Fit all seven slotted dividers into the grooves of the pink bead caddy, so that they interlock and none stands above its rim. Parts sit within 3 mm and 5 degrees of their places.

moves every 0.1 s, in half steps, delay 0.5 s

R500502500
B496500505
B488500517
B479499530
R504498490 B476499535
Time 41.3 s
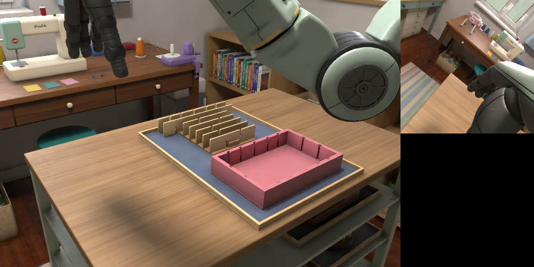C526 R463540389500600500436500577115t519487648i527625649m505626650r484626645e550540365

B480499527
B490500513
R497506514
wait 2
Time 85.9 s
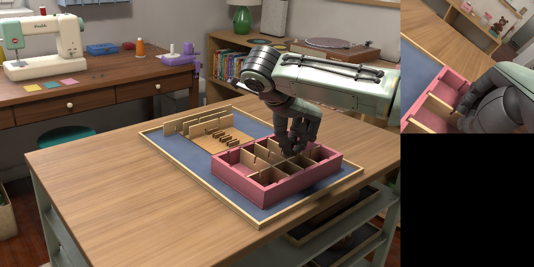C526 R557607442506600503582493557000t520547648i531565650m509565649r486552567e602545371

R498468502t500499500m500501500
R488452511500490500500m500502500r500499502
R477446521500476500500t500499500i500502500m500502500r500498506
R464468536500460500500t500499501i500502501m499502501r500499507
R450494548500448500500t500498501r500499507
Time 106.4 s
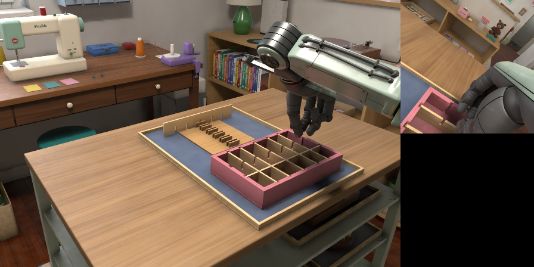C526 R565599448504600506582493557009t519543648i531570650m508570650r487549579e607554370

hold
R494502506500494500500
R485502515500488500500
R471500527500478500500
R458500540500466500500
R444500551500454500500
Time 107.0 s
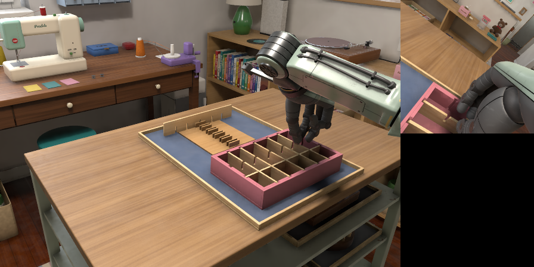C526 R565601448504600506582493557009t519543648i531570650m508570650r487549579e607556370

R435500559502446500500
R431500563502444500500
R431498565500442500500
R431498565500442500500
R431498565502442502500
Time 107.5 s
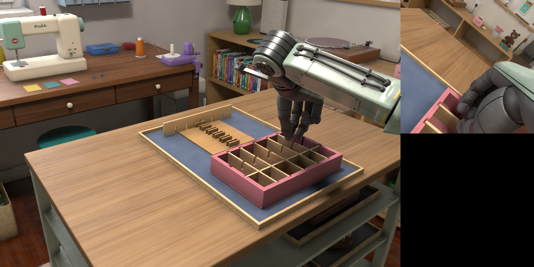C526 R557601455503600507568493573009t519543648i531570650m508570650r487549579e604555373

R431500565502444502500
R431500565502444502500
R431498565502442502500
R431498563500444500500
R437498559500448500500
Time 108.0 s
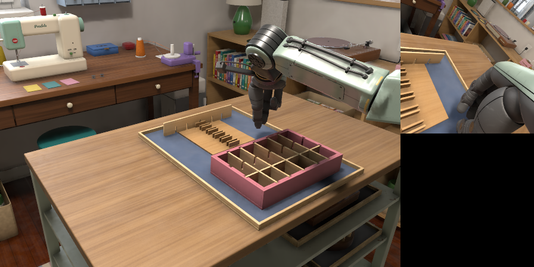C526 R538601473501600507521493598009t519543648i531570650m508570650r487549579e598552381

R444498555502454502500
R454500544502462504500
R463498534500470502500
R477498521500480502500
R487500513500488502500
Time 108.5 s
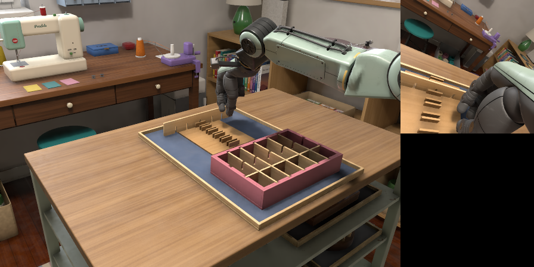C526 R519600490499600506468494595009t519543648i531570650m508570650r487549579e590542397

R494502506
hold
hold
R498512498
R498524496
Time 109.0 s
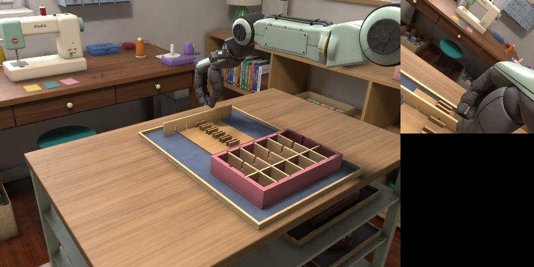C526 R509599500496600506442493581009t519543648i531570650m508570650r487549579e585532408

R498532498
R500532500
R500526500
R500520500
R500512500
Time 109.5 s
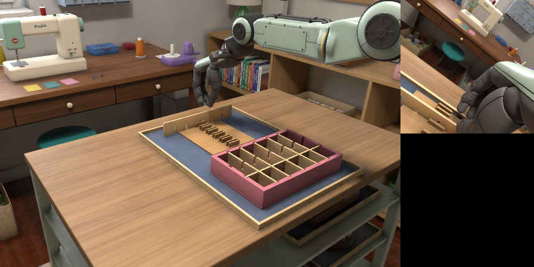C526 R508601500496600505441493581009t519543648i531570650m508570650r487549579e585532409

hold
hold
hold
Rt501502500i500496500m500497500
Rt501503500i500495500m500495500
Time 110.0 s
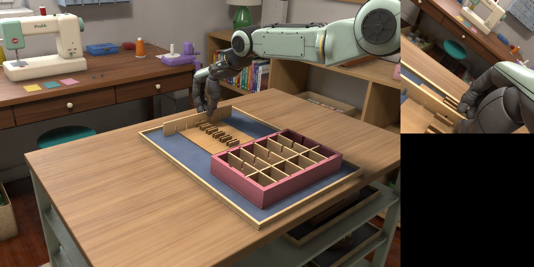C526 R508607500496600505442493581009t519543648i531570650m508570650r487549579e584530410

Rt500503501i500494500
Rt500503501i500494500m500495500
Rt501503499i499497499m500498499
Rt502516493i498493496m499494496r500500498
Rt503527488i497488494m499489494r500500496
Rt504529487i497486494m499488494
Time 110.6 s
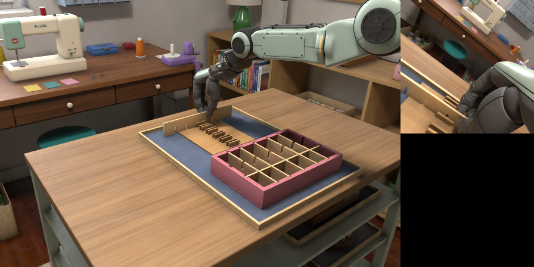C526 R508607500496600506442493581003t519545649i531566650m508566650r487549579e584530410

Rm499487494r500500497
Ri497485494r500500497
R500500500m498487493r500500497
R500498500r500501497
R500490500r500501497
